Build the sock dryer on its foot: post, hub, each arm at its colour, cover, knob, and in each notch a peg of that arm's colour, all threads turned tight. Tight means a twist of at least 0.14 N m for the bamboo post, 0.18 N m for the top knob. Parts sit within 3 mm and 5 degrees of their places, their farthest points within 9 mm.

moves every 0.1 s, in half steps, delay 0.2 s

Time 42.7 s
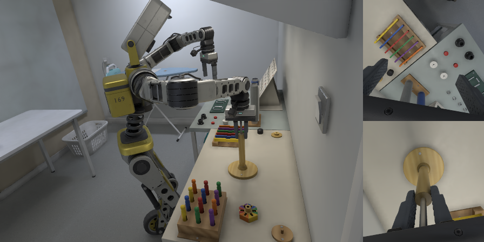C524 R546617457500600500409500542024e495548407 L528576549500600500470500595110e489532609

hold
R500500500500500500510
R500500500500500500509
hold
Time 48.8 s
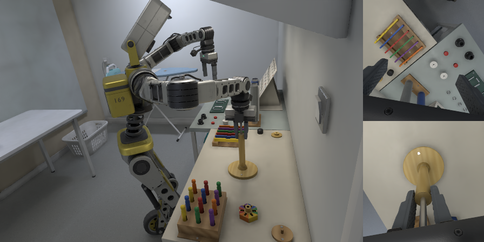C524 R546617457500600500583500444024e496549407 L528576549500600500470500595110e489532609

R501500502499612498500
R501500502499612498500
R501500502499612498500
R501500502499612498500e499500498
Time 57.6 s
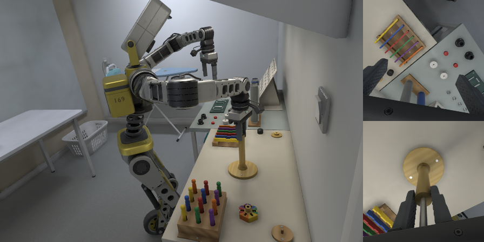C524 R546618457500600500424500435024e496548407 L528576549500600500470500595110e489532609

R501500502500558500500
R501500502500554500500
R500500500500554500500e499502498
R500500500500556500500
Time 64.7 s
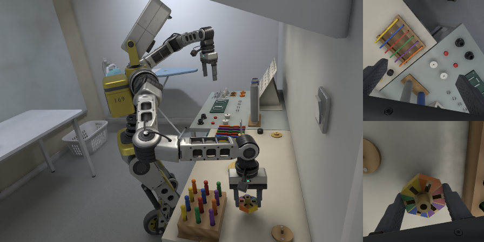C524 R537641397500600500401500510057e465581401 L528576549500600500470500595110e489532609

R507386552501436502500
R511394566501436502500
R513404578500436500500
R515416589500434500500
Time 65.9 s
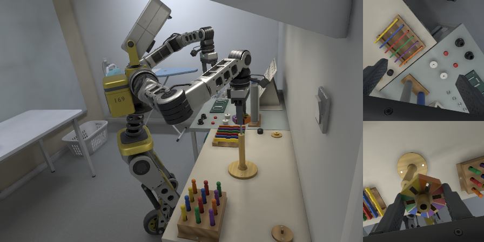C524 R545592450500600499467499406057e493551405 L528576549500600500470500595110e489532609

R503514513503500500500
R501510502
hold
hold
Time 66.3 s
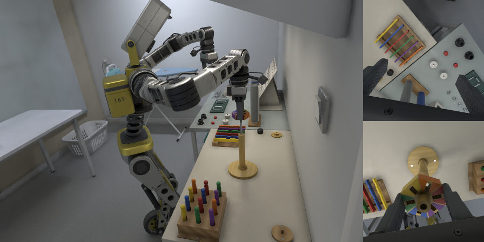C524 R546594457500600500470500405057e495549407 L528576549500600500470500595110e489532609

hold
R500502500
R502506499
R502508499
R500508500
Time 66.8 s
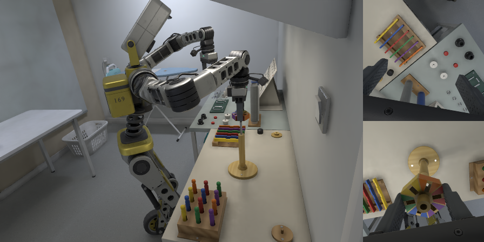C524 R546595457500600500470500405057e495549407 L528576549500600500470500595110e489532609

R500508500
R500510500
R500510500
R500508500
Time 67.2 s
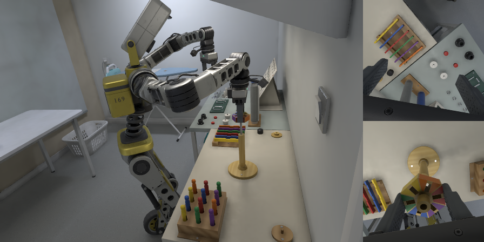C524 R546597457500600500470500405057e495550407 L528576549500600500470500595110e489532609

R500506500
hold
hold
hold
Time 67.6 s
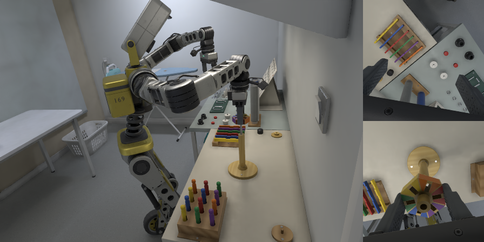C524 R546598457500600500470500405057e495550407 L528576549500600500470500595110e489532609

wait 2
R500500500
R500502500
R500504500
hold
R500502500
R500504500
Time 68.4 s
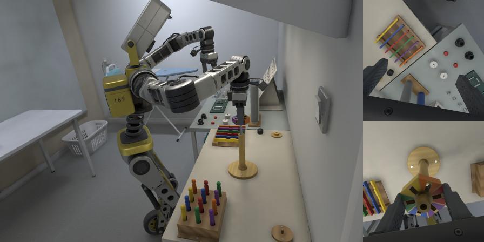C524 R546599457500600500470500405057e495550407 L528576549500600500470500595110e489532609

R500508500
R500512500
R499516498
R502500499
hold
R500500500500500500500
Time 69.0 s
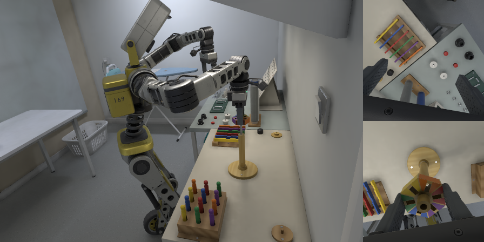C524 R546599457500600500470500405057e495550407 L528576549500600500470500595110e489532609

hold
hold
hold
R500502500
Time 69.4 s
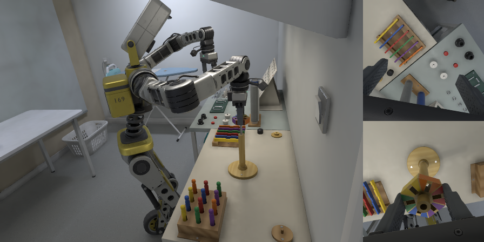C524 R546599457500600500470500405057e495550407 L528576549500600500470500595110e489532609

R503504500
hold
R500500503
hold
R498500501
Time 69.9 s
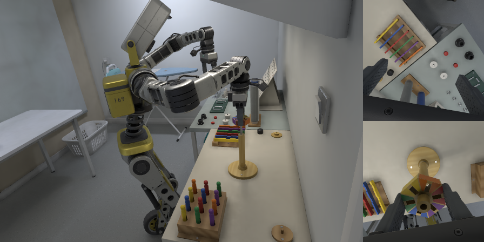C524 R546599457500600500470500405057e495550407 L528576549500600500470500595110e489532609

R497500500
hold
R500500497
hold
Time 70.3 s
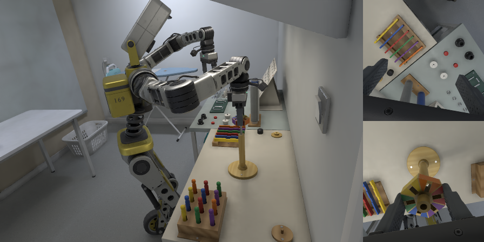C524 R546599457500600500470500405057e495550406 L528576549500600500470500595110e489532609

R502500499
hold
hold
R501500502
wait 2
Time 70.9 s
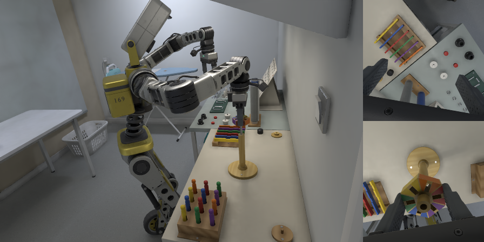C524 R546599457500600500470500405057e495550407 L528576549500600500470500595110e489532609

hold
R500502500
R500506500
R500510500
R500510500
R500510500
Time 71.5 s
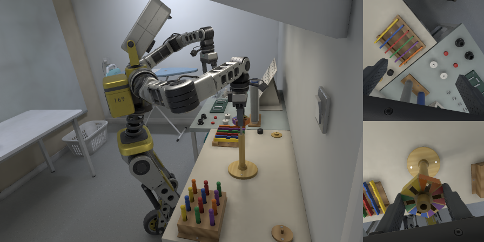C524 R546600457500600500470500405057e495551407 L528576549500600500470500595110e489532609

R500512500
R500512500
R500510500
R500510500
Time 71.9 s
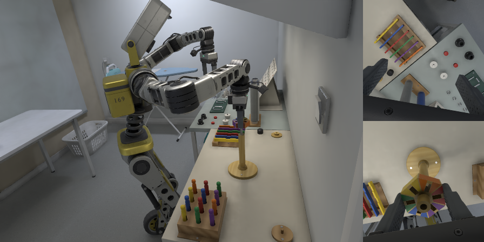C524 R546603457500600500470500405057e495551406 L528576549500600500470500595110e489532609

R500510500
R500510500
R500510500
R500510500
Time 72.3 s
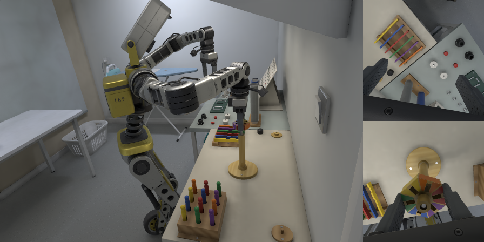C524 R546605457500600500470500405057e495551406 L528576549500600500470500595110e489532609

R500510500
R500510500
R500512500
R500512500
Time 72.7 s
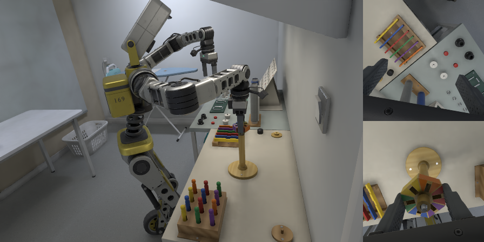C524 R546607457500600500470500405057e495552406 L528576549500600500470500595110e489532609

R500510500
R500510500
R500510500
R500510500
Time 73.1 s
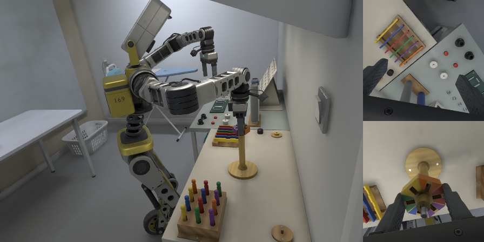C524 R546609457500600500470500405057e495552406 L528576549500600500470500595110e489532609

R500510500
R500510500
R500510500
hold
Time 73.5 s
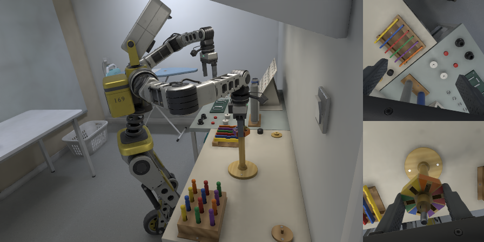C524 R546612457500600500470500405057e495552406 L528576549500600500470500595110e489532609

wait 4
R500504500500500500500
hold
hold
R500502500
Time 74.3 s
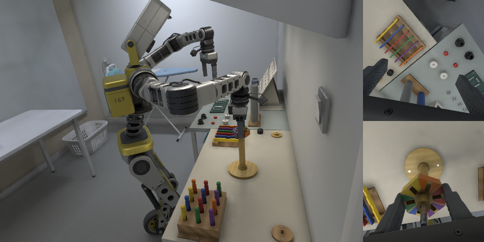C524 R546612457501600500470500405057e495552406 L528576549500600500470500595110e489532609

R500500500500500500517
hold
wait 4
R500490500
R500478500
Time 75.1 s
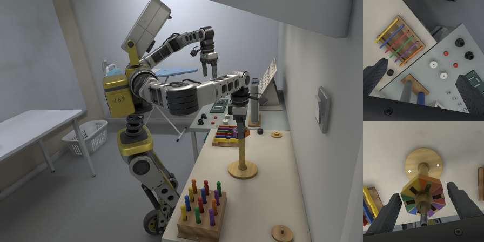C524 R546612457501600500470500405074e495553406 L528576549500600500470500595110e489532609

R500458500
R500442500
R500434500
R500436500
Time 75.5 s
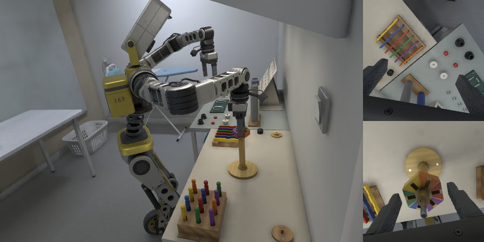C524 R546606457501600500470500405074e494551406 L528576549500600500470500595110e489532609

R500452500
R500470500
R500486500
hold
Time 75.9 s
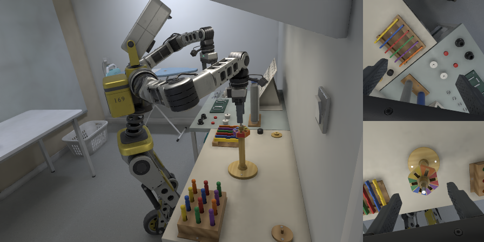C524 R546594457501600500470500405074e495548407 L528576549500600500470500595110e489532609

hold
hold
B500500495
B500500487
B500500477
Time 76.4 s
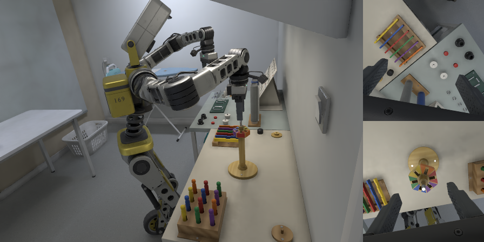C524 R546593456501600500469500405074e494548407 L528576549500600500470500595110e489532608

B500500467
R499500498 L500500497 B500500458
B500500450
R499500498 B500500443
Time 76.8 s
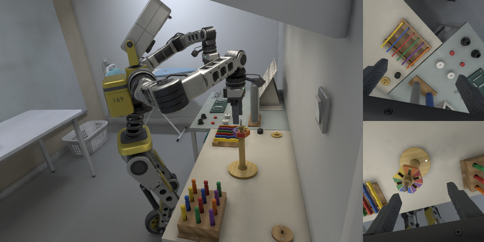C524 R539593446501600499461500408074e483548401 L531576540500600500479500598110e497532602

B500500436
B500500431
R499500498 B500500426
B500500423
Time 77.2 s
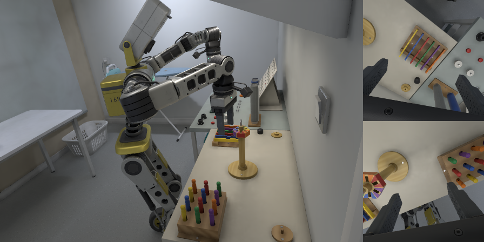C524 R523593427501600499444500417074e459548393 L532576520500600500498500600110e511532588

B500500421
B500500420
B500500419
B500500421
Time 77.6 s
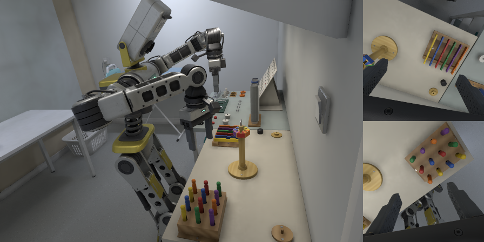C524 R498593407501600499426500433074e428549390 L529576496500600500522500598110e525532568

B500500424
L500500500 B500500427
B500500431
B500500438
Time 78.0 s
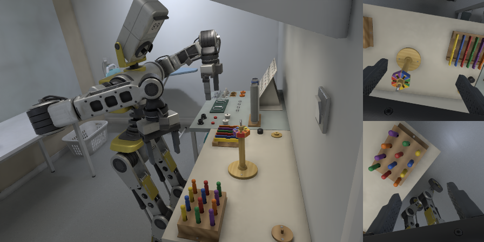C524 R469593395500600499412500452074e398549395 L521576474500600500544500590110e533532545

B500500445
R503500500 B500500452
B500500460
L501500502 B500500469
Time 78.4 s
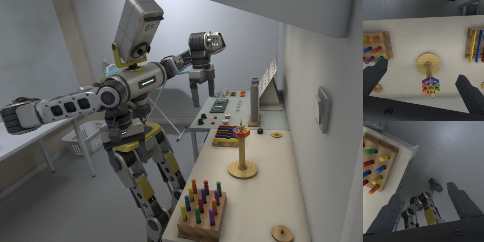C524 R447593390500600499405500468074e377548402 L511576460500600500559500581110e536532527

B500500479
R501500502 B500500488
R503500500 L501500502
hold
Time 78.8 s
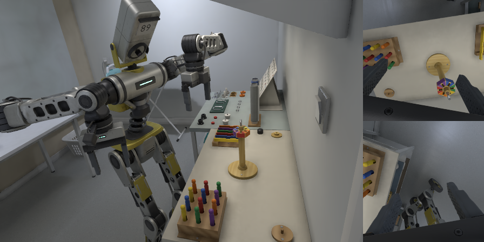C524 R438593390500600499403500475074e369548407 L507576454500600500564500577110e536532519

hold
hold
hold
L503510510500500500496
L508522522500498500485
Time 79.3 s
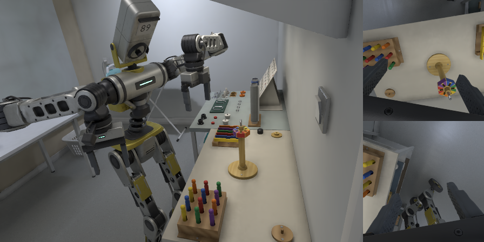C524 R439593390500600499403500475074e369548406 L507576455500600500564500577110e536532520

L515544542500496500500
L522562563500494500487
L526576577500488500500
L530582585500484500486
